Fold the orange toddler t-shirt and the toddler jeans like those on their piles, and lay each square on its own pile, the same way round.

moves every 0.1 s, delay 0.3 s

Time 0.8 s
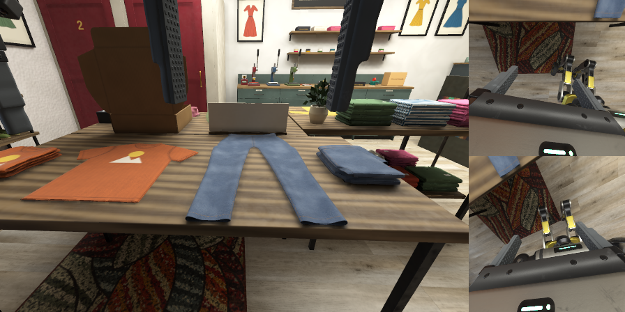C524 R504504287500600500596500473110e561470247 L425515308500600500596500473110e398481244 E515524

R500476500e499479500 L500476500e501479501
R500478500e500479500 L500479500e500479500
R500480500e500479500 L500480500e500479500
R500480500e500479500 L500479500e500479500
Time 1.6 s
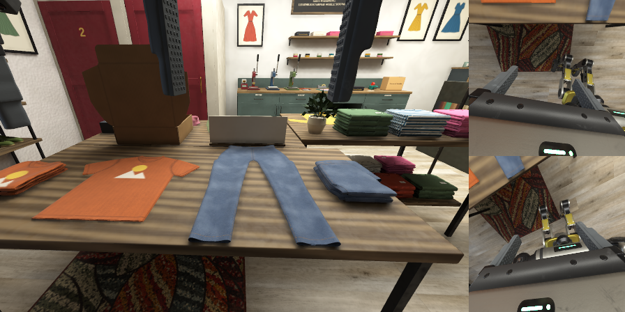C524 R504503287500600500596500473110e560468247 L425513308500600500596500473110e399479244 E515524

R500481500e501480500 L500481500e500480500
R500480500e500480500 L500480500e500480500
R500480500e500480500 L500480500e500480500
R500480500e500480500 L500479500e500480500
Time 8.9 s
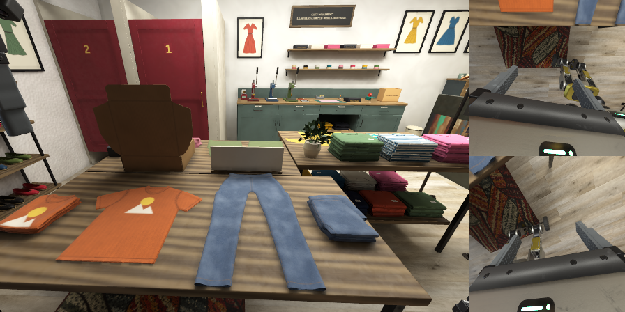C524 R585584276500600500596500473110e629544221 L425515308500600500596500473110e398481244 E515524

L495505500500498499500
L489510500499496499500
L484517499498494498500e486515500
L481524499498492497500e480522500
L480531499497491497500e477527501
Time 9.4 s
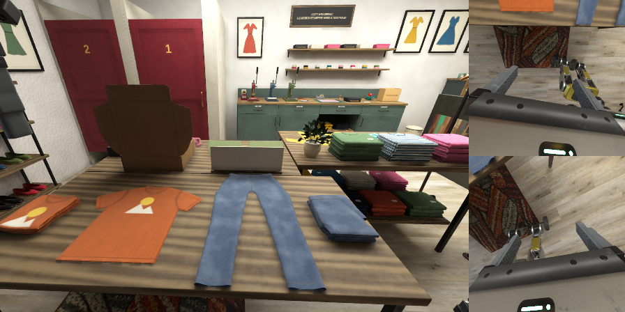C524 R585584276500600500596500473110e629544221 L424516308501600500597499475110e397482244 E515524

L481537499496491497500e476532503
L485544500496491497500e476537506
L491549501495492497500e477541510
L499553502495494497500e479544515
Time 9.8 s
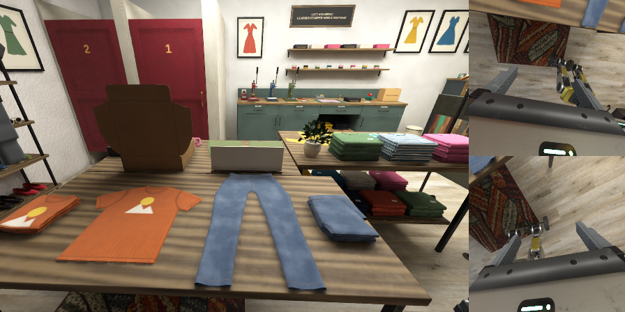C524 R585584276500600500596500473110e629544221 L416528307505600496599494487110e389490244 E515524

L508554504495497498500e483546520
L518552506496500500500e488547527
L526549507497502501500e493546531
L533544507499504501500e499542534
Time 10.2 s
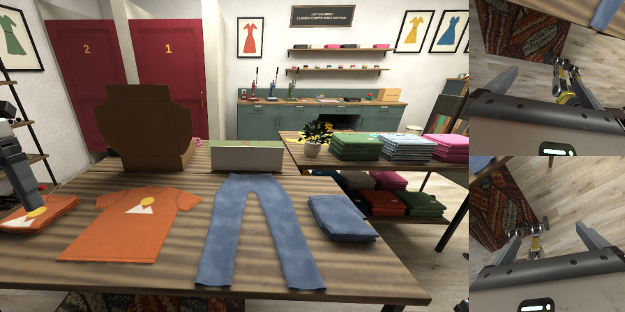C524 R585584276500600500596500473110e629544221 L413550308511599490599489498110e379508248 E515524

L538538506501505502500e503537535
L541532505502507502500e509532536
L542526505504508502500e512527537
L540520503505508503500e514520535
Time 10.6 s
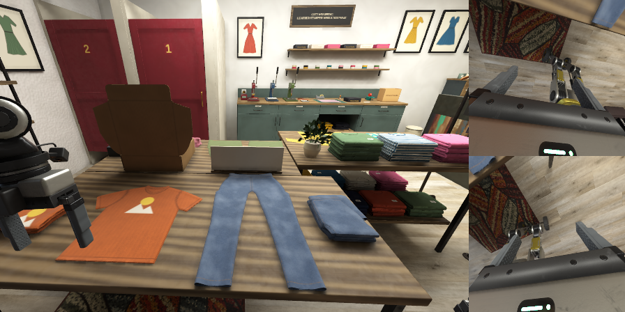C524 R585584276500600500596500473110e629544221 L425570311509599486599490495110e376528261 E515524

L537514502506508503500e515513531
L532510501506507502500e515511526
L527507500505506501500e513508521
L521505500504505501500e511504517
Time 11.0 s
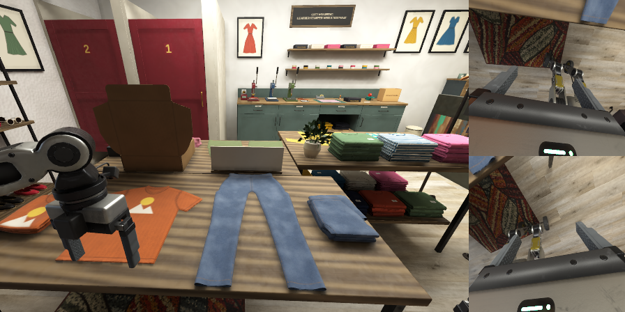C524 R585584276500600500596500473110e629544221 L443581312503600492598496483110e381540277 E515524

L514503500503503501500
L507502499502502501500
L502500499501501500500
hold
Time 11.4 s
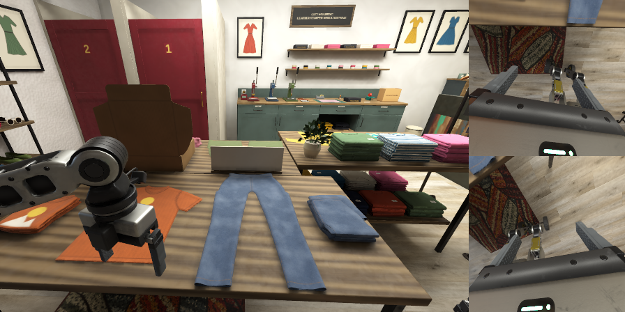C524 R585584276500600500596500473110e629544221 L454584312500600499597499474110e387543287 E515524

L500500500
hold
E500503
E498521
E494552
E490584
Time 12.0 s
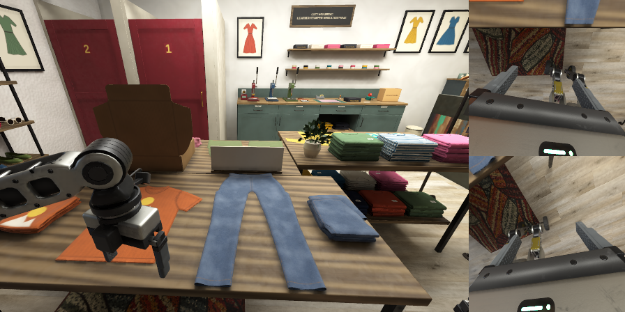C524 R585584276500600500596500473110e629544221 L455584312500600500596500473110e389544288 E515524

E488603
E488602
E491580
hold
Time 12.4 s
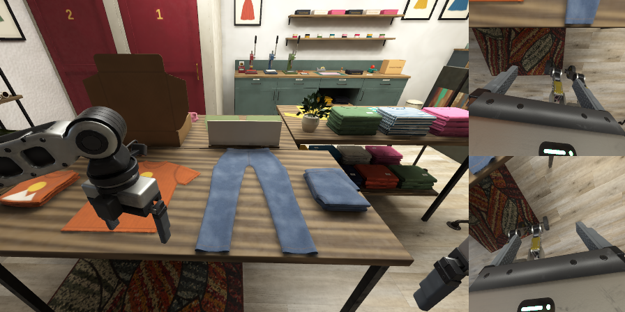C531 R584581278500600500597500475110e629542224 L454581313500600500597500475110e388541288 E515531

hold
hold
hold
hold
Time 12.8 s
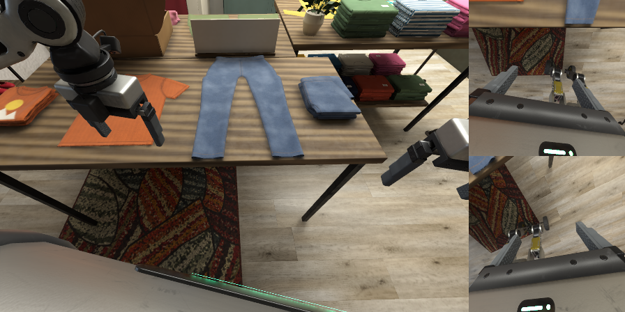C555 R582573288500600500598500480110e629533236 L449573316500600500598500480110e385533287 E512556

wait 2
E504498
E523489
E553474
E587457
E616442
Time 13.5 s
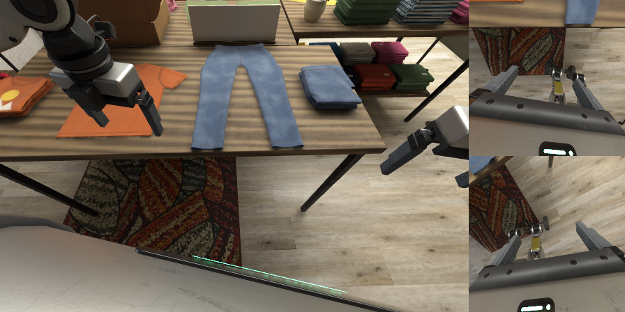C557 R582572289500600500598500480110e629533236 L449572316500600500598500480110e385532287 E512557

E636432
E644428
E638431
E620440
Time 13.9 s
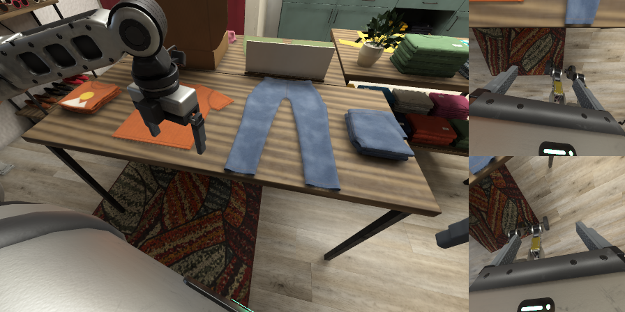C548 R594575259500600500587500451110e624535195 L477575325500600500587500451110e407535318 E529548

E590455
E554473
hold
hold
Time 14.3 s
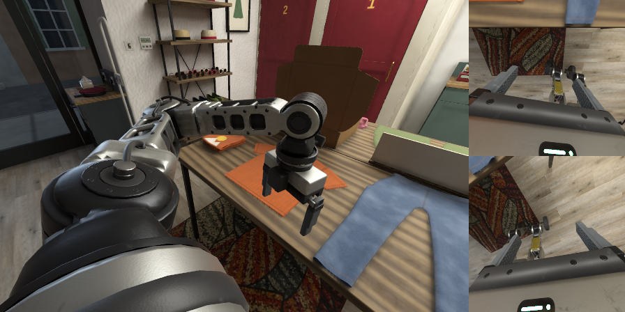C531 R594581198500600500544500410110e582542128 L534581319500600500544500410110e472541353 E564531

hold
hold
hold
hold
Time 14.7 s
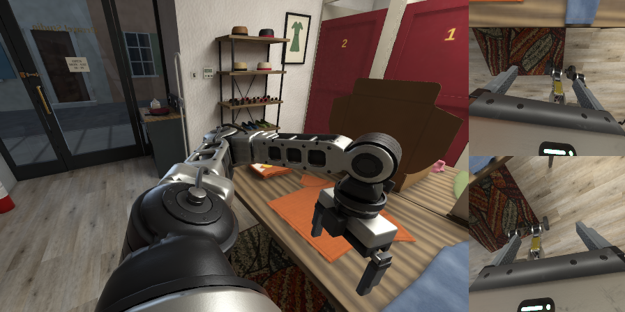C525 R587583181500600500527500404110e562544114 L550583311500600500527500404110e495543355 E574526

hold
B500500504
B500500510
B500500518
B500500525
R500500501 B500500532
B500500539
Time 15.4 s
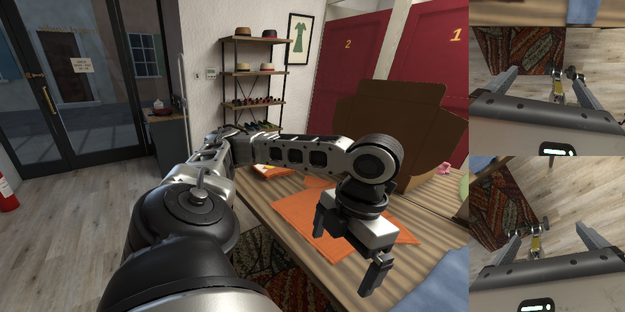C525 R586583180500600500527500404110e562544114 L551583311500600500526500404110e496543355 E574526

B500500545
L499500501 B500500551
B500500557
B500500562
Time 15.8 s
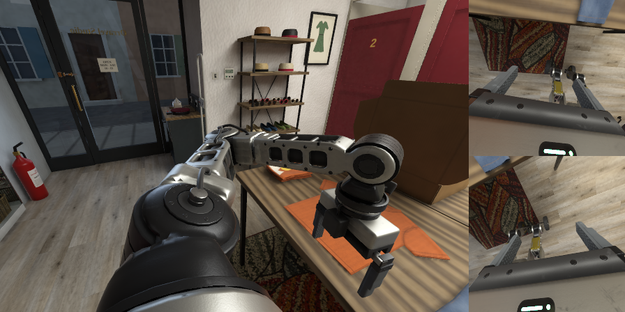C525 R586583180500600500527500404110e562544114 L551583311500600500526500404110e496543355 E574526

R501500501 B500500567
B500500571
B500500575
B500500578
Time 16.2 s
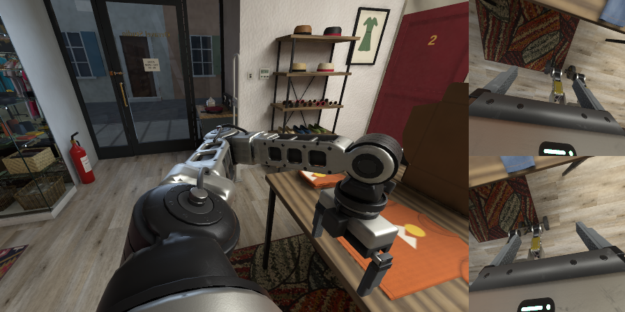C525 R586583180500600500527500404110e562544114 L551583311500600500526500404110e496543355 E574526

B500500580
B500500582
B500500583
B500500584
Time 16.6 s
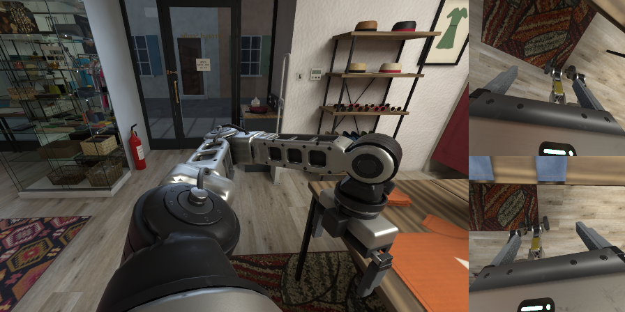C525 R587583181500600500527500404110e562544114 L551583311500600500526500404110e496543355 E574526

B500500583
B500500583
B500500581
B500500579
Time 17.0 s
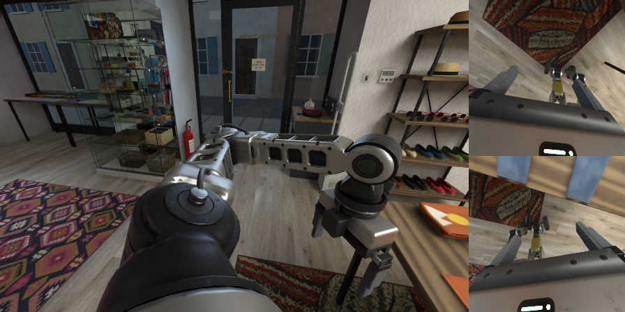C525 R587583181500600500527500404110e562544114 L551583311500600500526500404110e496543355 E574526

B500500577
B500500574
B500500569
B500500564
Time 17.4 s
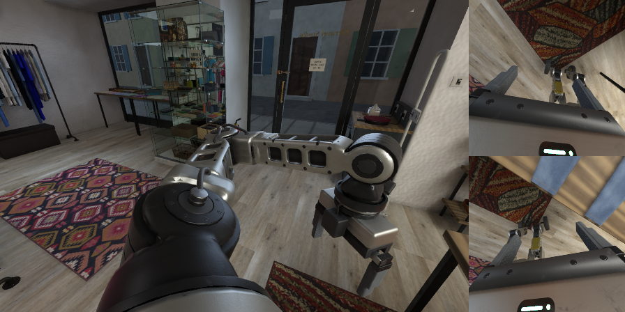C525 R587583181500600500527500404110e562544114 L551583311500600500526500404110e496543355 E574526

B500500560
B500500555
B500500549
B500500542
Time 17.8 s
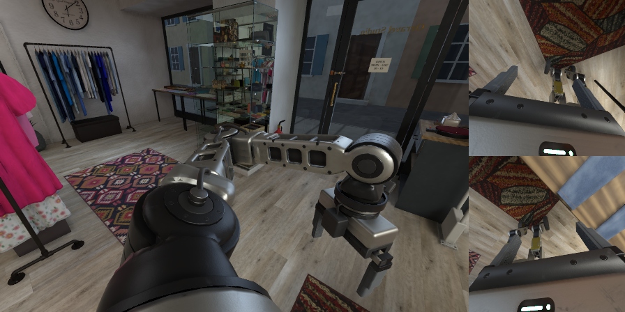C525 R587583181500600500527500404110e562544114 L551583311500600500526500404110e496543355 E574526

R499500499 B500500536
B500500529
B500500522
L501500499 B500500515
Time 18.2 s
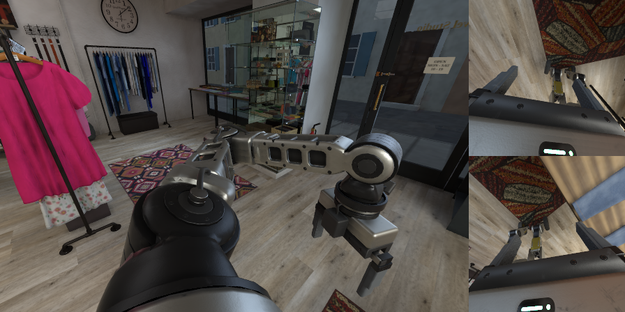C525 R587583181500600500527500404110e562544114 L551583311500600500526500404110e496543355 E574526

R500500499 B500500508
B503500502
B510500499
B520500499
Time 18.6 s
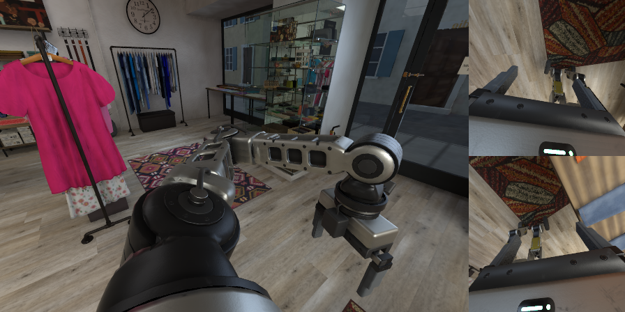C525 R586583180500600500527500404110e562544114 L551583311500600500526500404110e495543355 E574526

B530500500
B539500500
B547500500
B555500500
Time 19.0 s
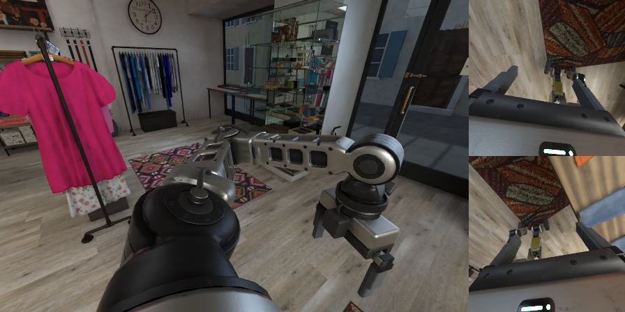C525 R587583180501600500527500404110e562544114 L551583311500600500526500404110e497543355 E574526

B560500500
B564500500
B566500500
B568500500
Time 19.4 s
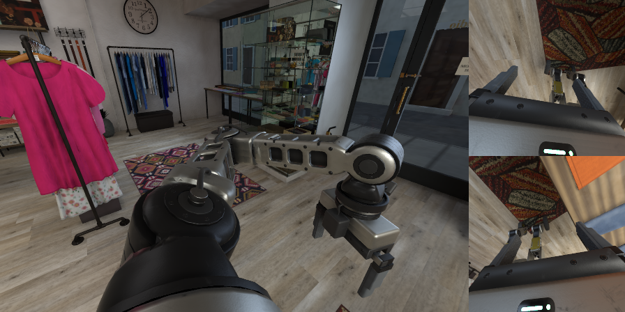C525 R587583180501600500527500404110e562544114 L551583311500600500526500404110e496543355 E574526

B568500500
B566500500
B562500500
B557500500
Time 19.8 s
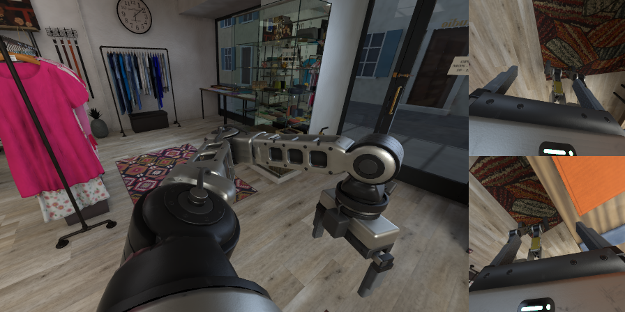C525 R586583180500600500527500404110e565544115 L551583311500600500526500404110e500543356 E574526

B552500500
B545500500
B536500500
B526500500
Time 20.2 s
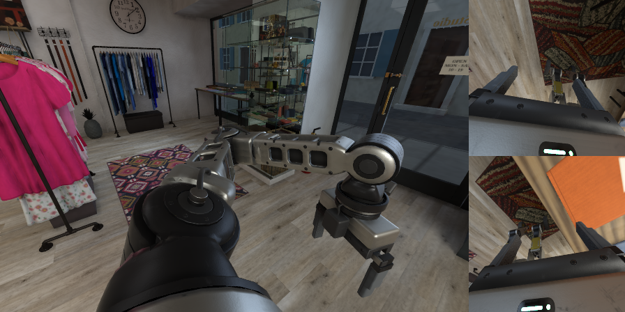C525 R586583180500600500527500404110e562544114 L551583311500600500526500404110e496543355 E574526

B517500500
hold
B502500496
B501500489
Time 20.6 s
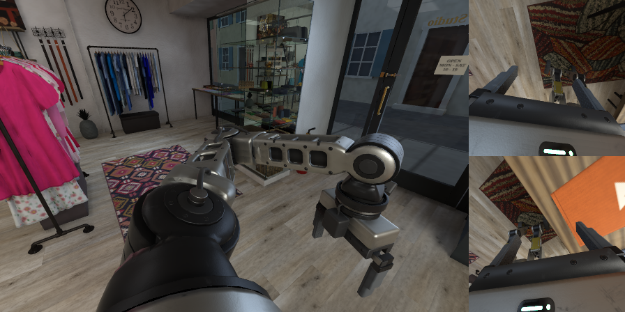C525 R586583180500600500527500404110e561544114 L551583311500600500526500404110e496543355 E574526

B504500481
B506500473
L501500500 B508500465
B510500457
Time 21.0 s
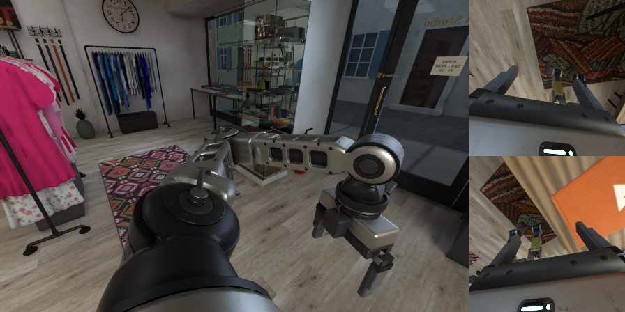C525 R587583180500600500527500404110e562544114 L551583311500600500526500404110e496543355 E574526

R500500499 L501500499 B511500450
B512499443
B513499438
R500500499500501500500 B514499433
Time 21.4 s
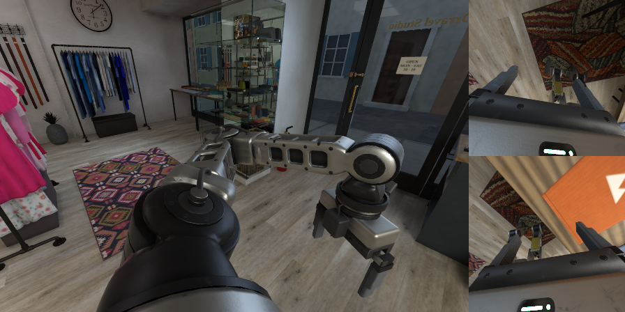C525 R586583180500600500527500404110e562544114 L551583310500600500526500404110e496543355 E574526

B515499428
B516499424
B517499421
B517499419
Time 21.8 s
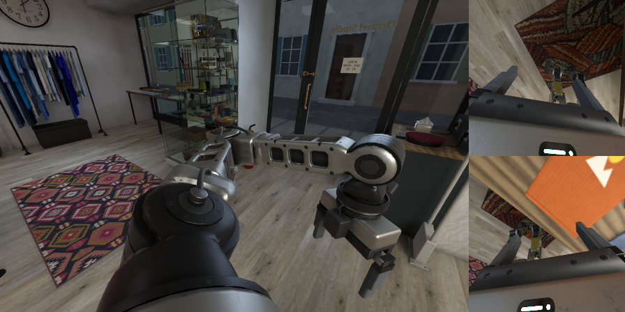C525 R586583180500600500526500403110e561544114 L551583310500600500526500404110e497543355 E574526

R499501500 B517498418
B517498417
R500500499 B517499418
B517499419
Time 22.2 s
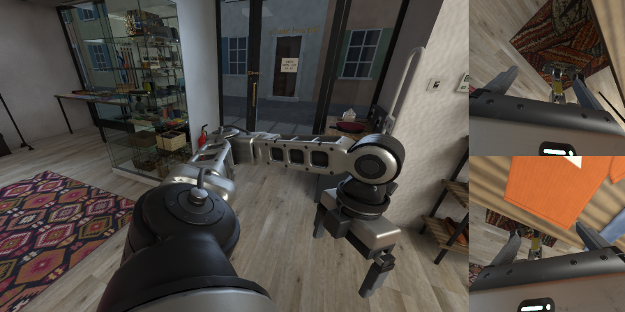C525 R586583180500600500526500403110e561544114 L551583310500600500526500404110e497543355 E574526

L500500500 B516499421
R500500500 B516499424
B515499428
B514499433
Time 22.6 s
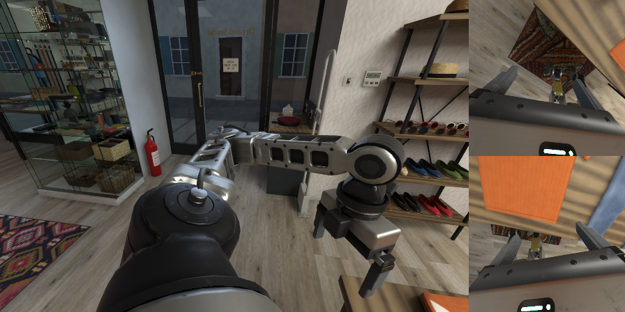C525 R586583180500600500526500403110e561544114 L551583310500600500526500404110e497543355 E574526

B513499438
B512499444
B510499450
R500500501 B509500457
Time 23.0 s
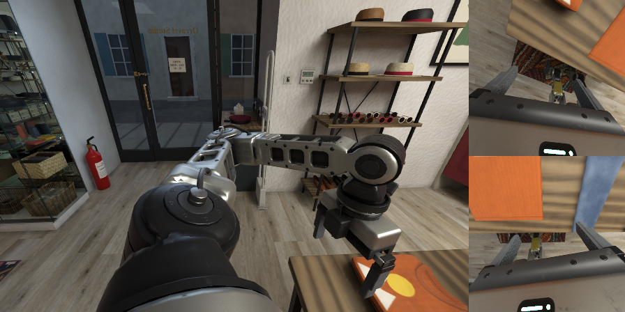C525 R586583180500600500526500403110e561544114 L551583310500600500526500404110e497544355 E574526

L499500501 B507500465
B506500473
B504500481
B502500489
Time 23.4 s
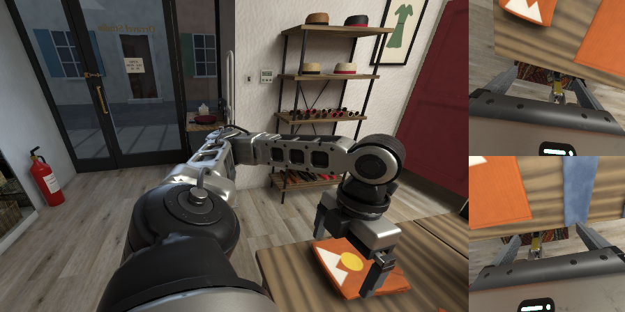C525 R586583180500600500526500403110e561544114 L551583310500600500526500404110e497544355 E574526

R500500501 L499500500
R500500501500499500500
hold
hold
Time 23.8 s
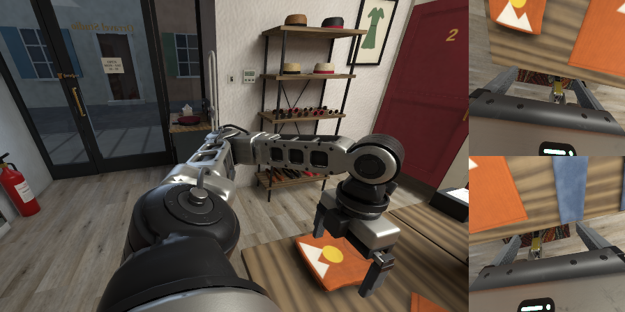C525 R586583180500600500526500403110e561544114 L551583311500600500526500404110e496543355 E574526

hold
E489503
E466510
E434520
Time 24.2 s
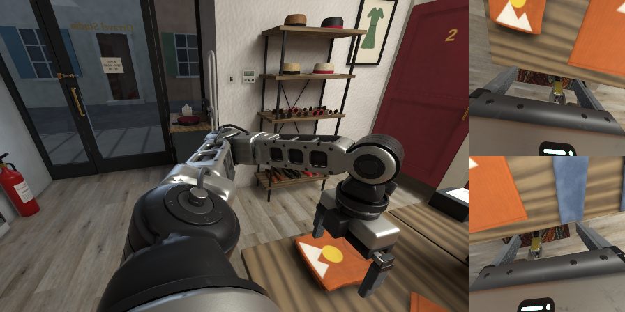C525 R586583180500600500527500404110e562544114 L551583310500600500526500404110e496543355 E574526

E402530
E375538
E357544
E349547
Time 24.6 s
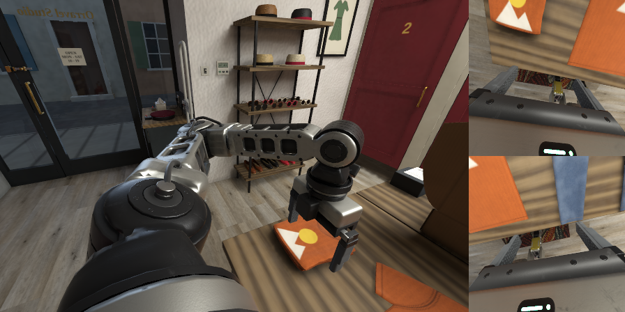C528 R593582196500600500542500409110e580543126 L536582318500600500542500409110e475542353 E565529

E351546
E364542
E387534
E418525
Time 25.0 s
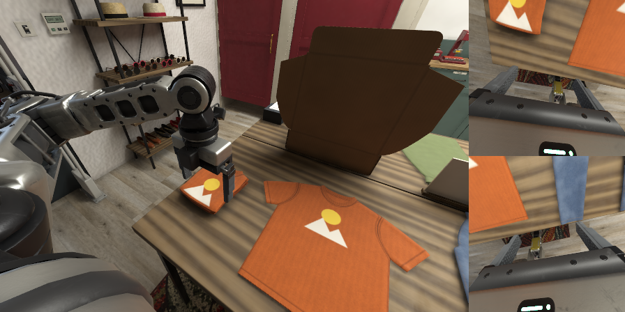C537 R597579248500600500582500443110e620539181 L486579325500600500582500443110e415539324 E535538

E452514
hold
hold
hold
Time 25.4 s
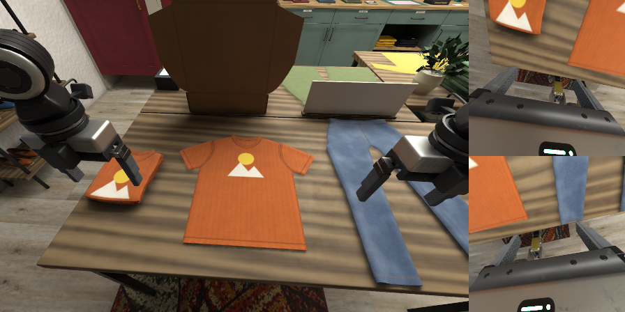C547 R572575298500600500600500495110e627536254 L437575304500600500600500495110e378535266 E503548

hold
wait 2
B502500500
B511500502
B524500504
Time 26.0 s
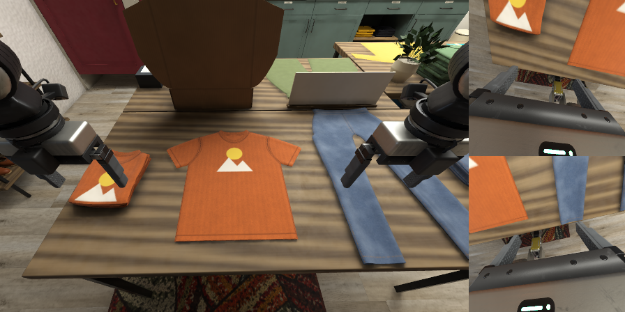C548 R569575301500600500600500500110e626536260 L434575301500600500600500500110e376535260 E500549

B533500505
B531500505
B517500503
hold
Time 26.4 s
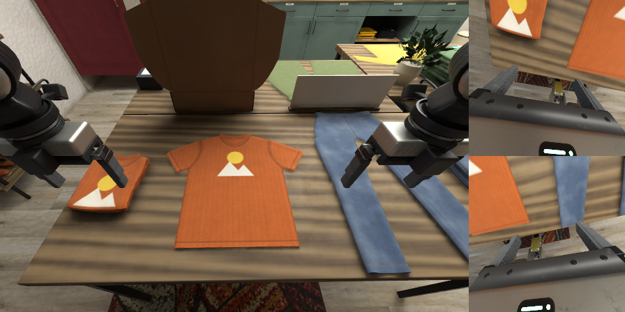C548 R569575301500600501600500500110e626536258 L434575301500600500600500500110e376535259 E500549

hold
hold
hold
hold
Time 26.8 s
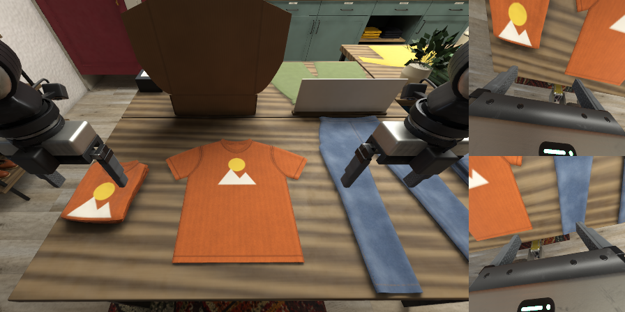C548 R569575301500600500600500500110e626536260 L434575301500600500600500500110e376535261 E500549

hold
R491501498500500500460 L504503506502500500460
R481503496500500500460 L509506514503500500460
R475504494500500500460 L513509519504500500460
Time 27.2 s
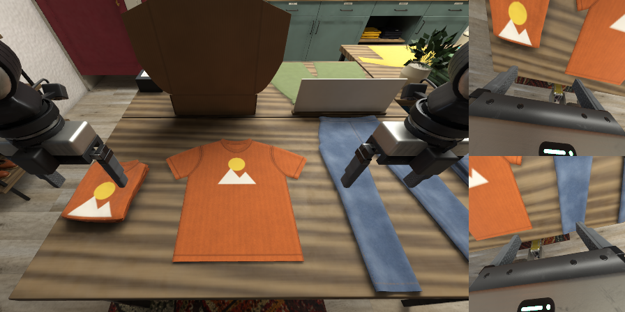C548 R569575301500600500600500500110e626536260 L434575301500600500600500500110e376535260 E500549

R471505493500500500475 L515510522505500500475
R468506493 L516512524506500500500
R465508492e480506530 L517514527506500500500
R462510492e477503532 L519515529507500500500
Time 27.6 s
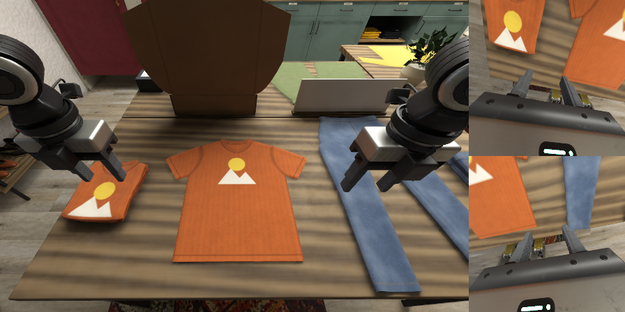C548 R560576299500600500600500500045e623538265 L438578307500600505600500500045e379537265 E500549

R460512491e474501533 L520516531508500500500
R459515491e470502533 L521518532508500500500
R458516491 L521519533508500500500
R458518492 L521521535509500500500
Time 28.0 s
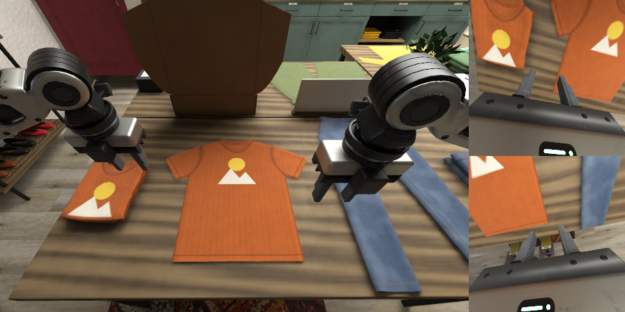C548 R545580296500600500600500500045e615541278 L446584319500599514600500500045e385542274 E500549

R458520492 L522522535509501499500
R459522492 L522522535509501499500
R460523492 L521522536509500500500
R461523493 L521523536509500500500e523510514
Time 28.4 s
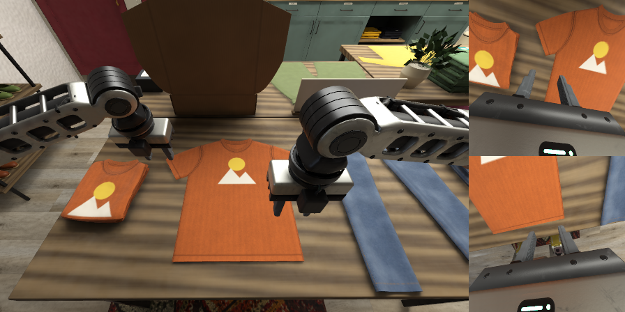C548 R526587292500600500600500500045e600544292 L455592334500597526600500500045e393548282 E500549

R462523494 L521524535509500500500
R464524495 L520523534509500500500
R466524495 L519523533509500500500
R468525495 L517522532508500499500
